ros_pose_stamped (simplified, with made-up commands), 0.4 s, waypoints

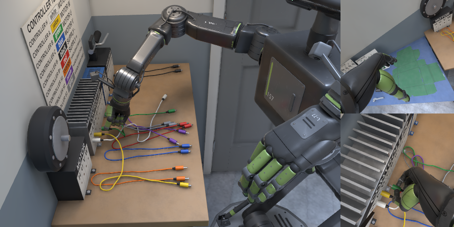R 597 -237 909, 51 40 -76, -17 -82 -54, 2, tips 17 35 106, 18 58 109, 7 45 62, -10 44 55, -22 42 51. L 330 334 1232, 0 0 -100, -100 0 0, 96, tips 15 12 123, 21 -106 124, 4 -106 125, -13 -107 122, -28 -104 102. Base. Camera 579 612 1634, -19 -76 -63, -96 26 -2
right_pose: {position: {x: 0.5965, y: -0.2371, z: 0.9094}, orientation: {x: -0.926, y: 0.156, z: -0.230, w: 0.255}}
right_gripper: {position: 0.0015}
right_thumb: {thumb_x: 0.0170, thumb_y: 0.0351, thumb_z: 0.1065}
right_index: {index_x: 0.0182, index_y: 0.0580, index_z: 0.1087}
right_middle: {middle_x: 0.0068, middle_y: 0.0452, middle_z: 0.0623}
right_ring: {ring_x: -0.0099, ring_y: 0.0436, ring_z: 0.0553}
right_little: {little_x: -0.0218, little_y: 0.0420, little_z: 0.0506}
left_pose: {position: {x: 0.3297, y: 0.3339, z: 1.2319}, orientation: {x: 0.707, y: -0.707, z: 0.001, w: 0.002}}
left_gripper: {position: 0.0960}
left_thumb: {thumb_x: 0.0150, thumb_y: 0.0120, thumb_z: 0.1231}
left_index: {index_x: 0.0211, index_y: -0.1057, index_z: 0.1242}
left_middle: {middle_x: 0.0040, middle_y: -0.1062, middle_z: 0.1253}
left_ring: {ring_x: -0.0126, ring_y: -0.1069, ring_z: 0.1215}
left_little: {little_x: -0.0282, little_y: -0.1044, little_z: 0.1022}
base: {forward: 0.0000, left: 0.0000, turn_left: 0.000}

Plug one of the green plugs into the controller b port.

right_pose: {position: {x: 0.6062, y: -0.2399, z: 0.9100}, orientation: {x: -0.926, y: 0.156, z: -0.231, w: 0.254}}
right_gripper: {position: 0.0000}
right_thumb: {thumb_x: 0.0181, thumb_y: 0.0452, thumb_z: 0.1005}
right_index: {index_x: 0.0202, index_y: 0.0480, index_z: 0.1028}
right_middle: {middle_x: 0.0068, middle_y: 0.0452, middle_z: 0.0624}
right_ring: {ring_x: -0.0100, ring_y: 0.0437, ring_z: 0.0551}
right_little: {little_x: -0.0214, little_y: 0.0420, little_z: 0.0508}
left_pose: {position: {x: 0.3293, y: 0.3338, z: 1.2321}, orientation: {x: 0.707, y: -0.707, z: 0.000, w: 0.001}}
left_thumb: {thumb_x: 0.0150, thumb_y: 0.0119, thumb_z: 0.1231}
base: {forward: 0.0000, left: -0.0001, turn_left: 0.000}
